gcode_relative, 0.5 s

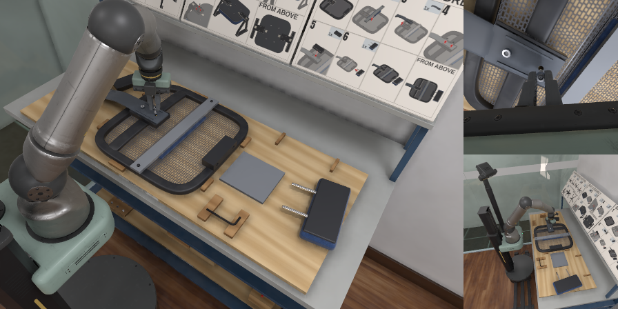R 479 71 848, -2 1 -100, 54 -84 -2, 10. Base. Camera -154 -606 1628, 58 34 -74, 55 -83 5

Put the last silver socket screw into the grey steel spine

G91 G1 X0.6 Y-0.6 Z-4.7 A-0.4 B0.0 C0.8 S0.0
